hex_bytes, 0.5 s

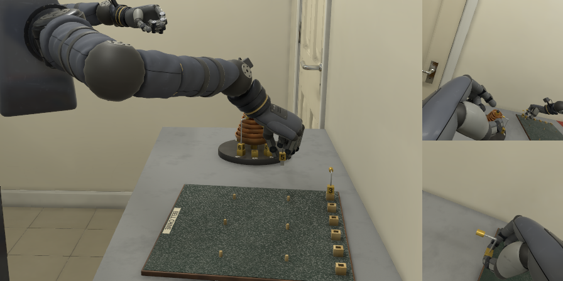R 156 401 1250, 3 94 34, 100 0 -10, 3, tips 15 34 124, 16 57 125, 7 45 63, -10 43 56, -22 42 51. L -156 179 1716, 31 36 -88, -92 33 -19, 12, tips 15 -28 124, 15 -66 126, 6 -44 74, -10 -40 66, -21 -39 59. Base. Camera 491, 0 29 96, 100 0 0

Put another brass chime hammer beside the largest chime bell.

D065D49E08127F0796FFF800800800800800800800800800800800800800800800800800800800800800E06800800800800800800800800800800800800800800800800800800
